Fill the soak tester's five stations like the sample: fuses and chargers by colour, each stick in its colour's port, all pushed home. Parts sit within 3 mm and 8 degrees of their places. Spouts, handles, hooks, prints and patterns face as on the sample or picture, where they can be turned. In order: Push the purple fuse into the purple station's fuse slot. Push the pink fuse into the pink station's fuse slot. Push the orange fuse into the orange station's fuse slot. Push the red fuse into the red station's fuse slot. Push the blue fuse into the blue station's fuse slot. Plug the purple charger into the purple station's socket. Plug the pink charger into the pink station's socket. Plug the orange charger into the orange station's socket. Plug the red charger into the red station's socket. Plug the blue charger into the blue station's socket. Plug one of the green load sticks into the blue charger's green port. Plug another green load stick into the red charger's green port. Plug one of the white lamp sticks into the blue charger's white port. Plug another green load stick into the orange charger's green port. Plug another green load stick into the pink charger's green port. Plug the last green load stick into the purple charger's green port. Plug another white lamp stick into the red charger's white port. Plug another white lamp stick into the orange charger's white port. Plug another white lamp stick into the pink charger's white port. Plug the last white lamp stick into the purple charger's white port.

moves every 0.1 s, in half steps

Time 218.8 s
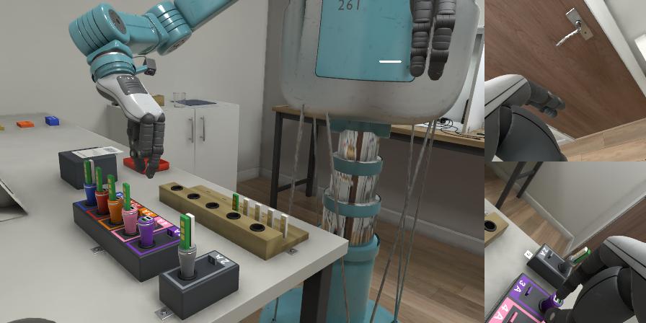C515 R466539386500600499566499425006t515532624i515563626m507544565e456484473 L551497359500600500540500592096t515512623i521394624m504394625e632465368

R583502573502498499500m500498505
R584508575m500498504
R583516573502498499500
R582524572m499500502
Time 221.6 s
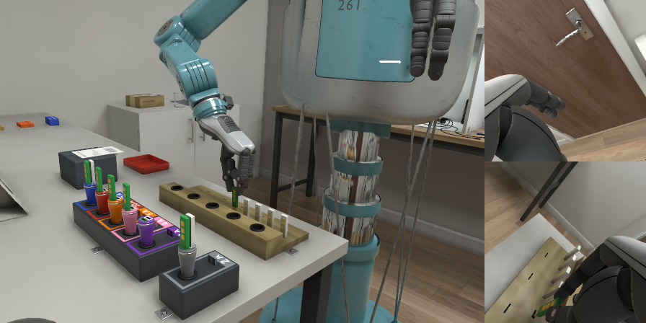C515 R499557415500600500568500427001t515535624i516557625m506544569e459490496 L552497359500600500540500592096t515512623i521394624m504394625e632465368

hold
R500496500
R498474497m500500497
R492448489
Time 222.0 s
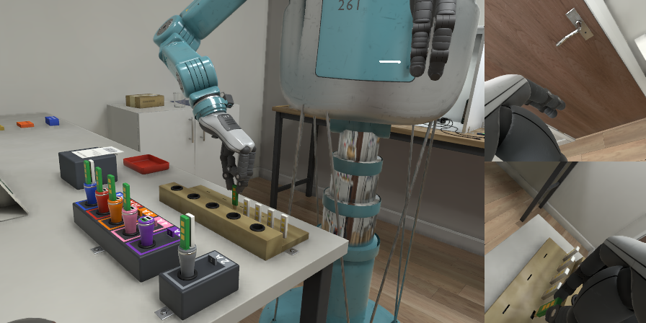C515 R499555415500600500568500427001t515535624i516557625m506544566e459489496 L552497359500600500540500592096t515512623i521394624m504394625e632465368

R479430471
R466424453m500501498
R455434434
R445452421
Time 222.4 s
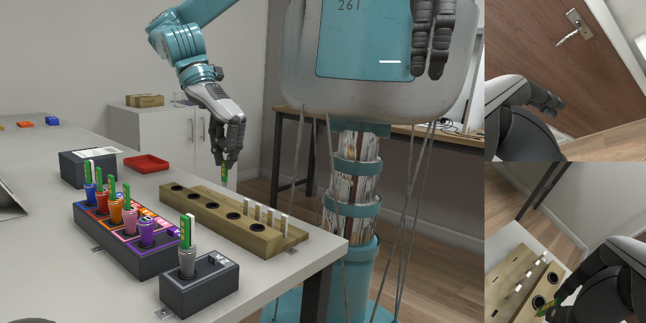C515 R493541406500600500568500427001t515535624i516557625m506545563e455485490 L552497359500600500540500592096t515512623i521394624m504394625e632465368

R439468413
R437480413
R438488414497502500500
R440494417
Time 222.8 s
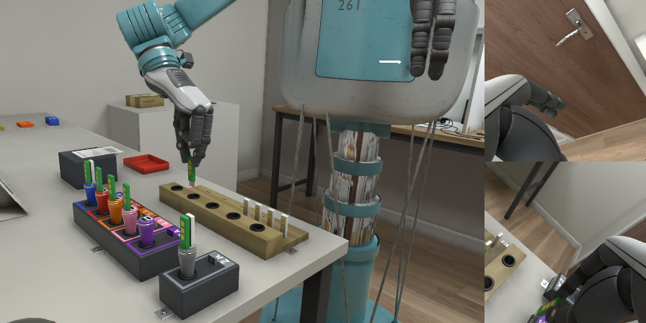C515 R480536388501600500568499427001t515535624i516557625m506545563e456485474 L552497359500600500540500592096t515512623i521394624m504394625e632465368

R445500424
R451504432
R461508447
R471510460
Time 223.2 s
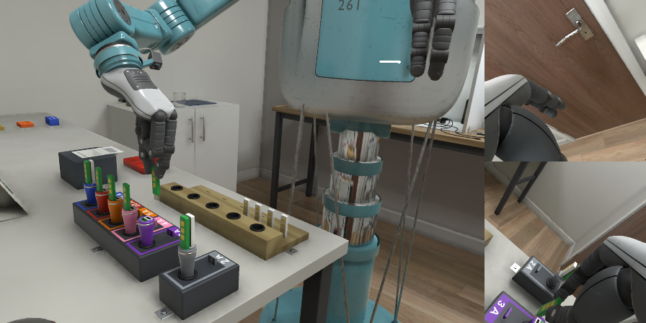C515 R470536373501600499568499427001t515535624i516557625m506545563e460484459 L552497359500600500540500592096t515512623i521394624m504394625e632465368

R481514474
R489516485t502513496
R494518495
R497518500
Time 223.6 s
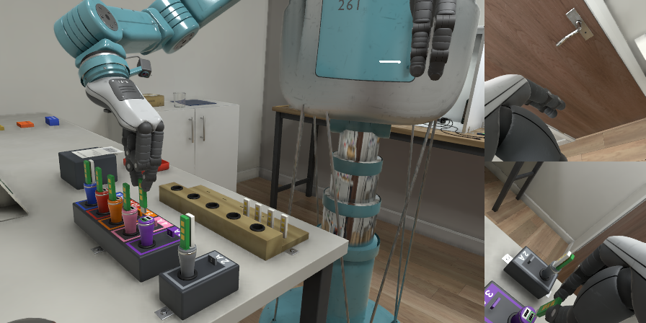C515 R467540370501600499568499427001t515535624i516558626m506545563e463483454 L552497359500600500540500592096t515512623i521394624m504394625e632465368

R501512502
R500506500
hold
hold
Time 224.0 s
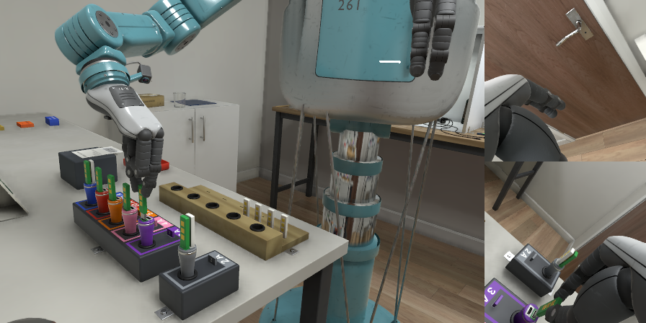C515 R467541370500600499568499427001t515535624i516558626m506545563e463484454 L552497359500600500540500592096t515512623i521394624m504394625e632465368

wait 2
R500500503
hold
R500504500
R500506500
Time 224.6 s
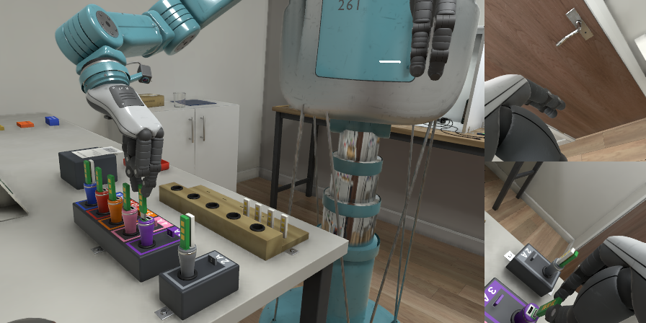C515 R467542370500600499568499426001t515535624i516558626m506545563e463484454 L552497359500600500540500592096t515512623i521394624m504394625e632465368

R500506500
R500506500
R500508500
R500506500
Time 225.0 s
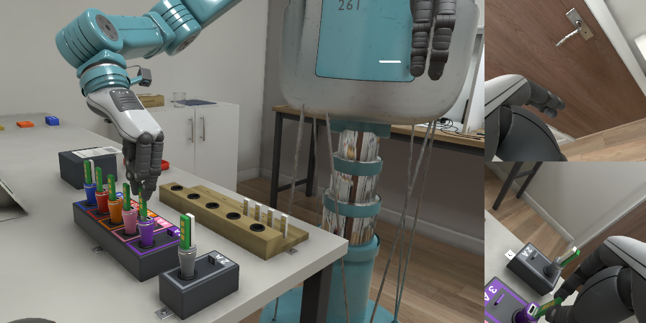C515 R467543370500600499568499427001t515535624i516558626m506545563e464484454 L552497359500600500540500592096t515512623i521394624m504394625e632465368

hold
hold
R500508500501502502500t503521492i503481492m500500501
R500512500t505531485i506471485
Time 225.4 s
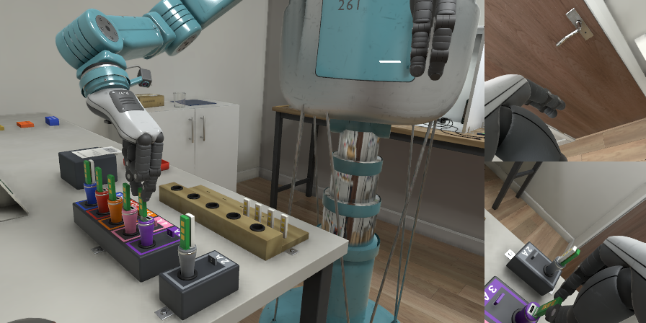C515 R467543370500600499567499426001t515536624i516557625m506545563e464484454 L552497359500600500540500592096t515512623i521394624m504394625e632465368

R501516502503502500500t505533483i506469483
R499520506t505533484i507468483
R499524506m500500499
R499524506
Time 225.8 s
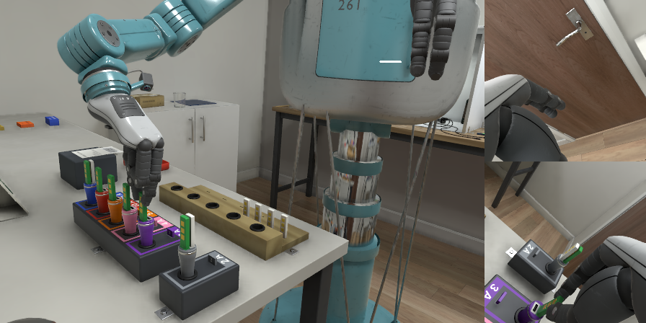C515 R467545370500600499567499425000t516537624i516557625m506545563e464485454 L552497359500600500540500592096t515512623i521394624m504394625e632465368

R499522506
hold
hold
R500512503t502517494i503483493
R501506502t500499500i500499500
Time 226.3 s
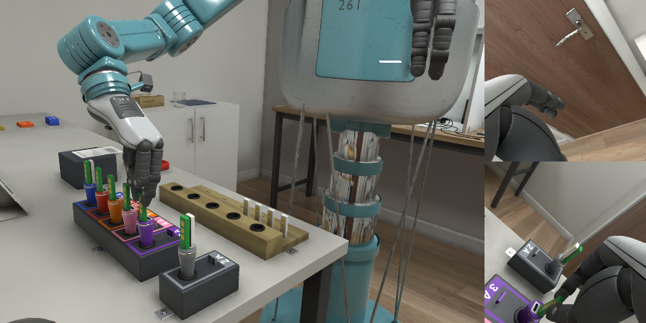C515 R467545370500600499567499425000t516537624i516558625m506545563e464485453 L552497359500600500540500592096t515512623i521394624m504394625e632465368

R501502502i500501500
R500500500t500499500i500501500
R500500500t500499500i500502500
R502496499t500498500i499502500
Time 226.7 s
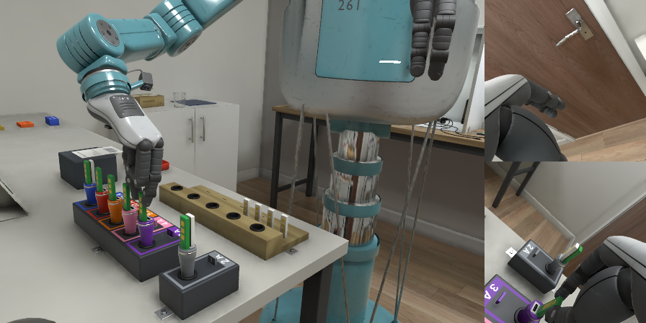C515 R467544370500600500567500426003t515534624i516560626m506545563e464485453 L552497359500600500540500592096t515512623i521394624m504394625e632465368

R503486500t500497499i499503499
R504474505
R518472521i500501500
R541478542t500499500m500499505
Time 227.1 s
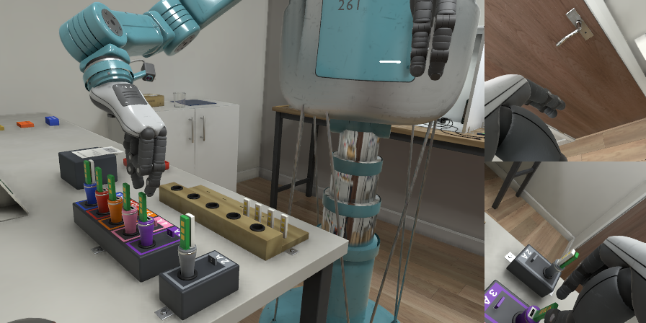C515 R468540371500600500567500426007t515531623i515563625m506545563e462484456 L552497359500600500540500592096t515512623i521394624m504394625e632465368

R560488563t500499501m500499504
R571494574500498500500m500499508
R576502581m500500505e480506579
R579508581m500501504
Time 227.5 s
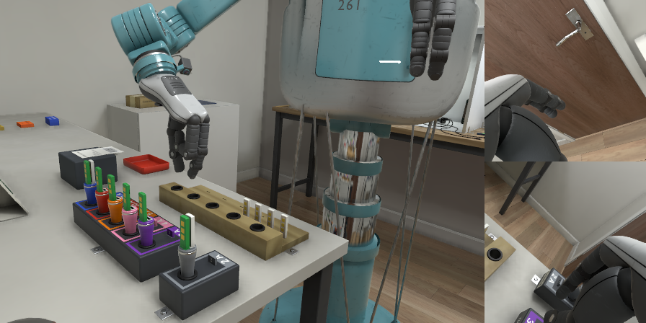C515 R482539386499600500567501426007t515530624i515563626m507543570e458487473 L552497359500600500540500592096t515512623i521394624m504394625e632465368

R578514580m500500502
R576522578500498497500m500500502
R569536571m500500502
R559546561502498499500m500500502
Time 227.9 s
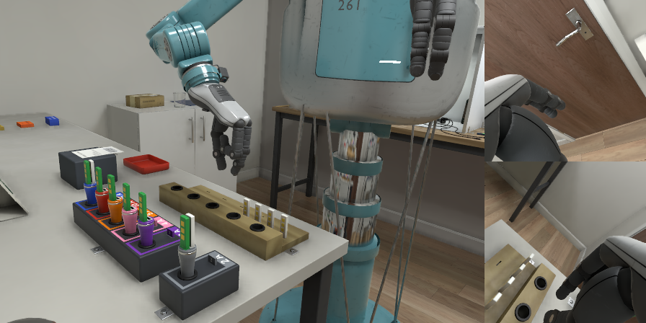C515 R498543402500600500568500426007t515530624i515562626m507544573e458489486 L552497359500600500540500592096t515512623i521394624m504394625e632465368

R543554545
R528558529500498500500
R515556514
R507548507
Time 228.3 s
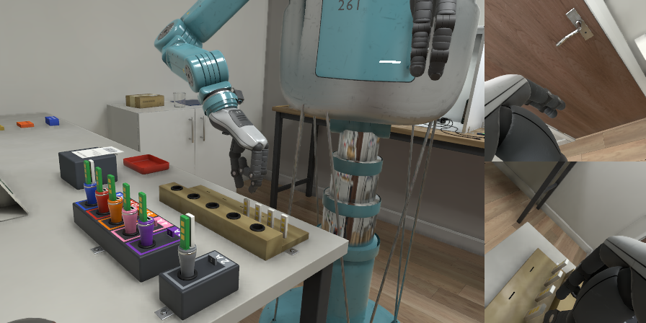C515 R505555409500600500568500427007t515530624i515562626m507544574e461493490 L552497359500600500540500592096t515512623i521394624m504394625e632465368

R501536502
R500526500
R498516501
hold
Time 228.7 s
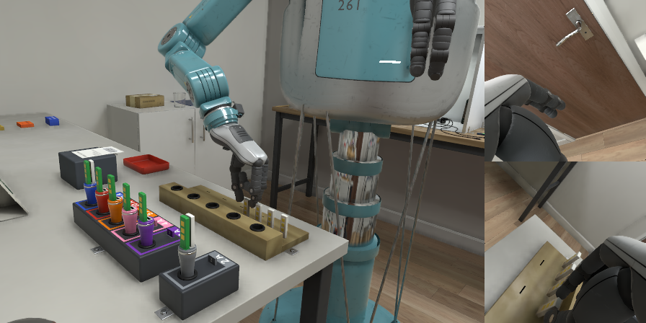C515 R505561409500600500568500427007t515530624i515562626m507544574e463494490 L552497359500600500540500592096t515512623i521394624m504394625e632465368

hold
hold
Rt500505500i500495500
hold
